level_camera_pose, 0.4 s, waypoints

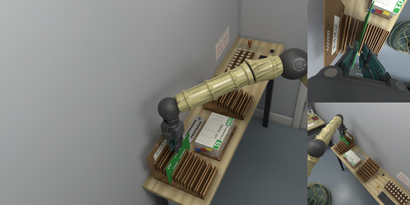R -88 1089 831, -1 100 0, 86 1 -51, 15. Base. Camera 1317, -12 70 71, 99 17 0
R478772458499600500586501449015 B500500500

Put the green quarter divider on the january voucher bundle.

R478781458500600500586500449015
